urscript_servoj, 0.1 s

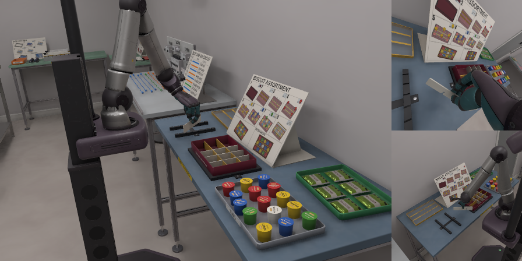R joints -15 18 25 132 114 -50 -44, 377 107 956, 0 1 -100, 70 -71 0, 0, tips 15 39 124, 23 51 125, 6 52 125, -10 42 56, -22 42 51. Torso joints 711. Base. Camera -22 -1389 1460, 25 91 -34, 95 -29 -7
servoj([-0.2610, 0.3181, 0.4350, 2.2966, 1.9979, -0.8700, -0.7608])
rq_move(255)
set_thumb([0.015, 0.039, 0.124])
set_index([0.023, 0.051, 0.125])
set_middle([0.006, 0.052, 0.125])
set_ring([-0.010, 0.042, 0.056])
set_little([-0.022, 0.042, 0.051])
set_torso([0.711])
set_base([0.000, 0.000, 0.0000])

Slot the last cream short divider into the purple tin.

servoj([-0.1633, 0.3430, 0.3559, 2.2440, 2.0958, -0.9251, -0.7449])
set_thumb([0.017, 0.056, 0.118])
set_index([0.022, 0.043, 0.122])
set_middle([0.006, 0.045, 0.122])
set_ring([-0.011, 0.043, 0.055])
set_little([-0.021, 0.041, 0.052])
